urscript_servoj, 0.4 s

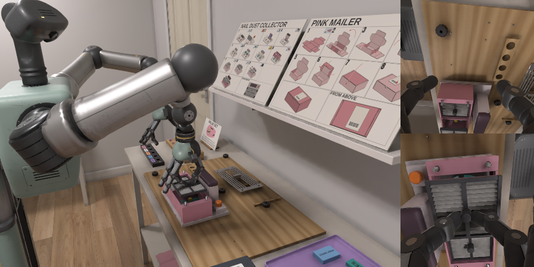R joints 116 21 -112 116 -68 16 4, 445 -61 134, 0 1 -100, -100 0 0, 8, tips 0 -15 144, 23 85 142, 0 11 146, -23 87 141. L joints 127 58 -124 117 -68 24 -31, 472 259 172, 0 -24 -97, 100 0 0, 74, tips 0 47 145, 23 -103 129, 0 -45 146, -23 -101 131. Torso joints 663. Base. Camera 145 -936 614, 35 88 -32, 92 -38 -4
servoj([2.0212, 0.3606, -1.9546, 2.0219, -1.1855, 0.2832, 0.0702]) # right
rq_move(239) # right
set_thumb([0.000, -0.015, 0.144]) # right
set_index([0.023, 0.085, 0.142]) # right
set_middle([0.000, 0.011, 0.146]) # right
set_ring([-0.023, 0.087, 0.141]) # right
servoj([2.2220, 1.0078, -2.1621, 2.0408, -1.1832, 0.4142, -0.5445]) # left
rq_move(106) # left
set_thumb([0.000, 0.047, 0.145]) # left
set_index([0.023, -0.103, 0.129]) # left
set_middle([0.000, -0.045, 0.146]) # left
set_ring([-0.023, -0.101, 0.131]) # left
set_torso([0.663])
set_base([0.000, 0.000, 0.0000])

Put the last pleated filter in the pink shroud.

servoj([1.9921, 0.3538, -1.9673, 2.0170, -1.1717, 0.2484, 0.0703]) # right
rq_move(255) # right
set_thumb([0.000, -0.003, 0.140]) # right
set_middle([0.000, -0.007, 0.138]) # right
set_ring([-0.023, 0.088, 0.141]) # right
servoj([2.2223, 1.0091, -2.1622, 2.0412, -1.1829, 0.4144, -0.5454]) # left
rq_move(104) # left
set_ring([-0.023, -0.103, 0.129]) # left
set_base([0.000, 0.000, 0.0001])
